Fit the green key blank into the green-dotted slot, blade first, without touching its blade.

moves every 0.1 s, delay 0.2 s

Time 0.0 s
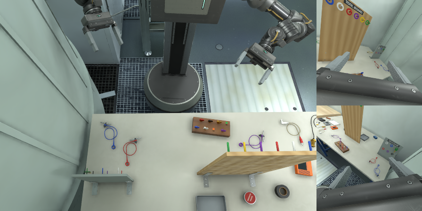C565 R448670389540550423433459439110e377637488 L587685367441507419421477556110e679708450

hold
R502499500
R505498501500499500500
R514496504500495500500
R526493506501491501500
R538489509501487501500e519457496
R549485512501484501500e531438497
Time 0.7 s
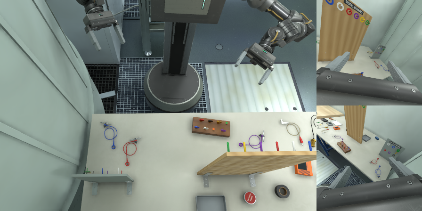C565 R452669390543550425435459436110e378635487 L587685367441507419421477556110e679708450

R556483514501481500500e535441492
R558483515501480500500e529457484
R557483515500480499500e523471478
R555482514499480498500
R550484513499482498500
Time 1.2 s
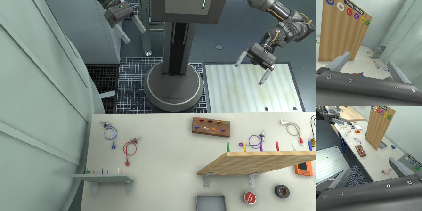C565 R478661396562552442458459419110e392610482 L588685367441507419421477556110e679708450

R543486512499485498500
R531490509499489499500
R517493505499494499500
R506497502500497499500
R501499501
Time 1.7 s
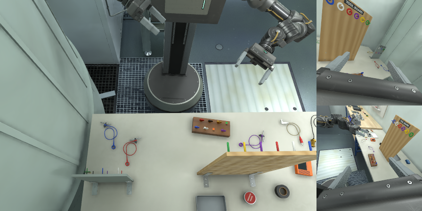C565 R500655401576550459479459411110e402600471 L588685367441507419421477556110e678708450

hold
hold
hold
B500500499
B502500493
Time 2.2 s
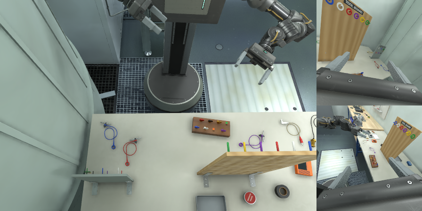C565 R501654401577550460480459411110e402599470 L587685367441507419421477556110e678708450

B505500483
B508500471
L498500498 B511500460
R498500499 B514499450
R498500500 B517499440
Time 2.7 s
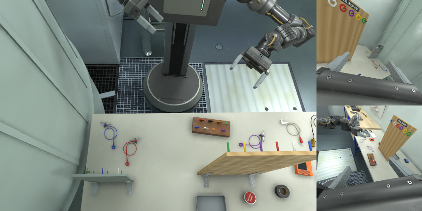C565 R495654401575550456475459412110e401599474 L579685361436507423424477561110e676708442

B518499435
L498500500 B520499429
B521498424
B522498421
B522498422
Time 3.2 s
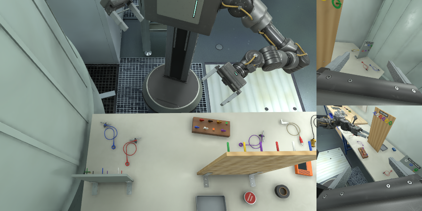C565 R471654404562550439455459421110e397600496 L543684345420507441441477577110e658708402

R499500501 B522498423
B521498426
B520499431
B518499437
B516499444
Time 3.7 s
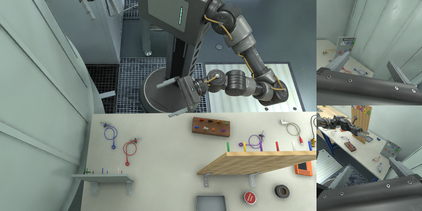C565 R444654414542550424434459437110e400600524 L496685337406507466466477591110e622708358

B513499451
L501500500 B510499464
B507499474
R502499500 L503499500 B504500485
R502499499
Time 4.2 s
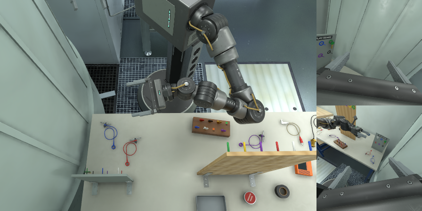C565 R430654424528550418424459449110e406600541 L468685339402507483481477595110e592708336

L502500500
hold
R500500500
hold
hold
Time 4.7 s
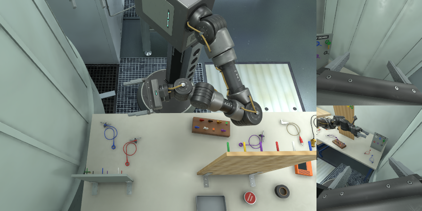C565 R428654425526550417423459451110e408599543 L465685339401507485484477596110e588708333

hold
R501500500
hold
hold
L498500498500499499488
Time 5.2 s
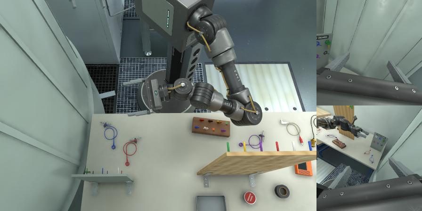C565 R428654425526550417423459451110e408599543 L465685339401507485484477596110e588708333

L496502496501497498476
L490504489504493494500
L485508482507489490480
L481509475507485489500e453473472
L480511474507484488500e444470473
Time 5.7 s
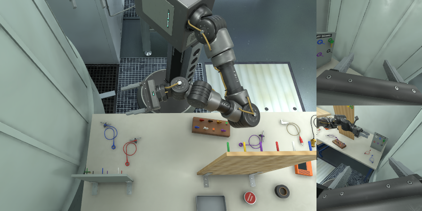C565 R429654425526550417423459451110e408599543 L462686336403513479476475594079e584706330

L481510475507484488489
L484509477507484489500
L485509479506485490500e446460485
L485509481505486491500e456449489
L485511480505486491488e463437493
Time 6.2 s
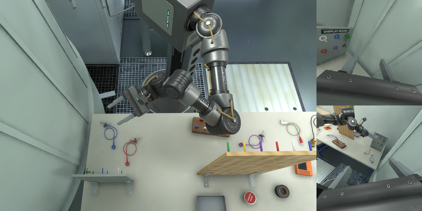C565 R428654425526550417423459451110e408599543 L453691325415533459449471581063e557690318

Re500500500 L485512479506484490500e462430498
L486513478506483490500e459435505
L484512478505483490492e456440511
L481520473506479488500e444450519
L477522468506475486500e431458528
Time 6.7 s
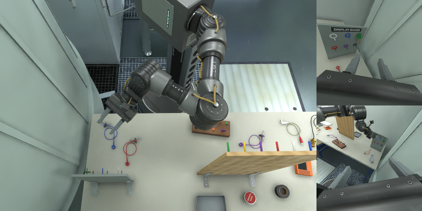C565 R428654425526550417423459451110e408599543 L444697313438551441423475559045e536660316

L476525468506473486500e424472535
L476526470505473486500e424484541
L479524475504475488500e429497543
L482519480503480491500e439505542
L488514488502487494500e458508532
